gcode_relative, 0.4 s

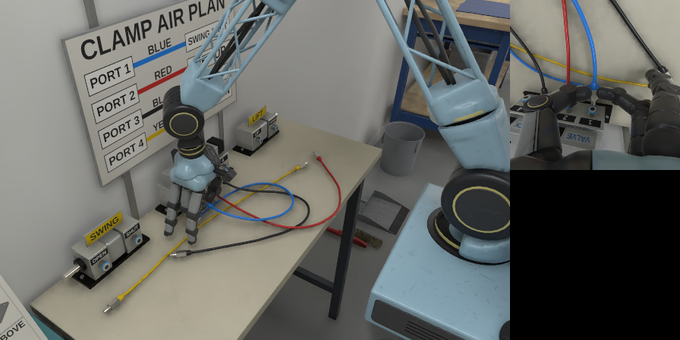R 619 113 52, 1 -16 -99, -1 99 -16, 6, tips 0 -17 158, 30 95 176, 0 12 161, -30 105 172. Camera 90 716 726, 44 -68 -58, -84 -54 0

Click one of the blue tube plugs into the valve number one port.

G91 G1 X8.2 Y0.9 Z-7.8 A0.1 B-0.1 C0.2 S0.0
